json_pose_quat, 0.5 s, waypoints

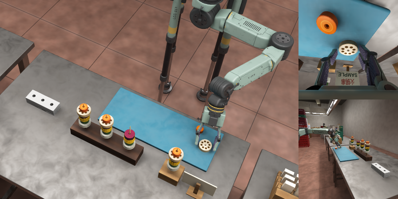R 777 109 42, 50 -2 -87, 4 100 0, 61. Base. Camera 1695 -49 1457, -60 -6 -80, -20 98 8
{"arm": {"position": [0.777, 0.109, 0.042], "rotation": [0.260, 0.019, 0.966, -0.005], "gripper": 0.061}, "base": [0.000, 0.000, 0.000]}

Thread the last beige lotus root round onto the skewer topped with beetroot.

{"arm": {"position": [0.777, 0.109, 0.040], "rotation": [0.259, 0.023, 0.966, -0.004], "gripper": 0.048}}
